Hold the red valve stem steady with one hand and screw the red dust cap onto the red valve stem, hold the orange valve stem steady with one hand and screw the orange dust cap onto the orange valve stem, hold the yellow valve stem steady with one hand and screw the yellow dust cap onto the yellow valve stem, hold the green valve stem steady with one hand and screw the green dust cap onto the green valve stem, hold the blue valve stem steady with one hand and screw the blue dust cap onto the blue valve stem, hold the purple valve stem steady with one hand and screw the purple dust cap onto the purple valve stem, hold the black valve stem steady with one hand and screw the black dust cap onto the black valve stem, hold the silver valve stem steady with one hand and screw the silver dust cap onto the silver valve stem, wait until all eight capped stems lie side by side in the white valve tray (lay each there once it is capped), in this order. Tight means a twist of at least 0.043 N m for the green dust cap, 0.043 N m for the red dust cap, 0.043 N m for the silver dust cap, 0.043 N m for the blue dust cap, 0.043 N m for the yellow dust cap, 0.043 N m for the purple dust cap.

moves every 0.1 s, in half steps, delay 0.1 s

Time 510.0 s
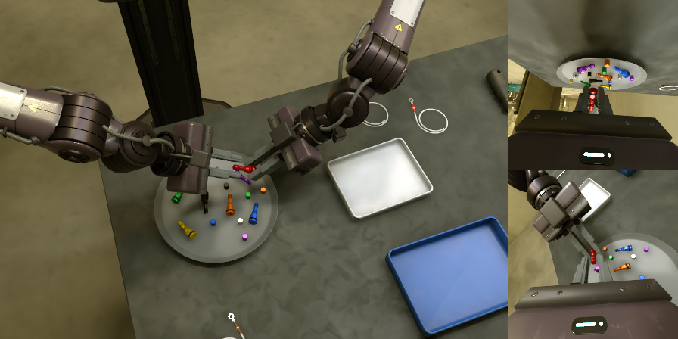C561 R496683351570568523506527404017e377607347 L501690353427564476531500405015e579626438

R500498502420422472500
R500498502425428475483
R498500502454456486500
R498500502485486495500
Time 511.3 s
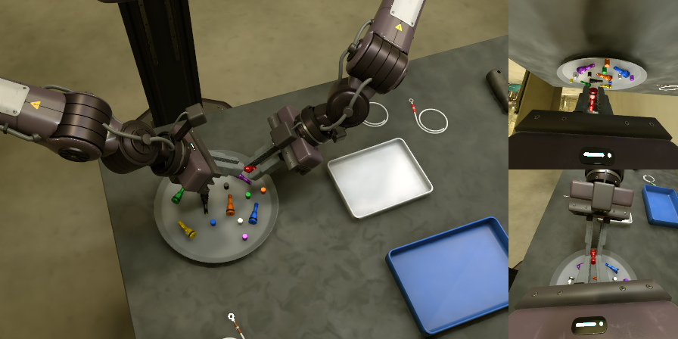C561 R496682351570568523531500405009e378605347 L501690353427564476531500405015e579626438

R498500502581578524500
R497500504581578526500
R498498502581578526500e500522502
R500498502581578526500
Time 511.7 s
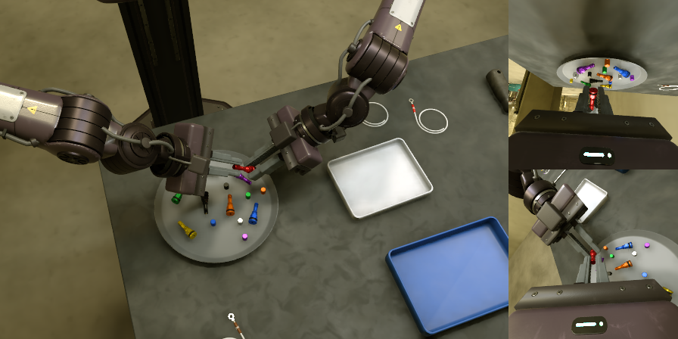C561 R496683351570568523470558424009e376611348 L501690353427564476531500405015e579626438

R499498504581578526500
R499498504581578526500
R497498504583578527500
R498498502581578526500e501524504
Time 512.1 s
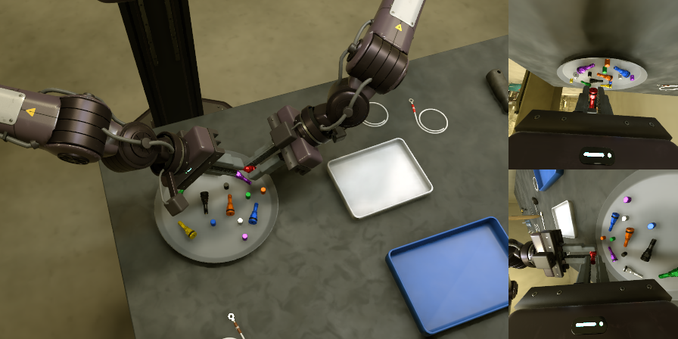C561 R496683351570568523430572500009e375618350 L501690353427564476531500405015e579626438

R500498502581578526500
R500498502581578524500
R499498504581578524500e503522505
R497498504581578526500
